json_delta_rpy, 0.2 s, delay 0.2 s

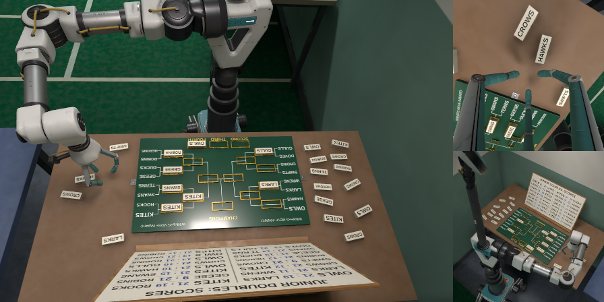R 417 -534 856, 0 1 -100, -96 28 0, 48, tips 0 -30 199, 26 15 199, -27 15 199. Base. Camera 887 -286 1743, -47 18 -87, 23 97 8

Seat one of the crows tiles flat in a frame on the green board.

{"arm": {"position": {"x": 8.2, "y": -32.9, "z": -0.9}, "rotation": {"roll": -0.1, "pitch": 0.0, "yaw": -1.1}}}
